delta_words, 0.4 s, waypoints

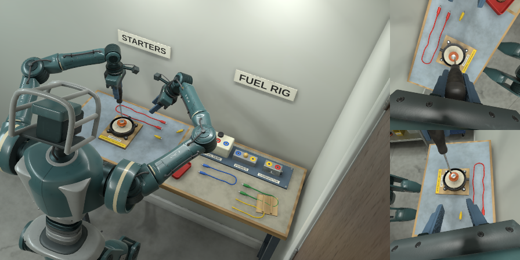R -79 1187 1225, -57 82 9, 15 0 99, 49. L -233 1144 1246, 4 100 0, -21 1 -98, 29. Base. Camera 1387, 6 73 68, 100 -9 0

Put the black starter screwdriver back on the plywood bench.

R left 57 up 43 near 17 tipaway 0 L left 16 down 3 near 22 tipaway 5 cw 39 tipright 20 close 29 B500500500
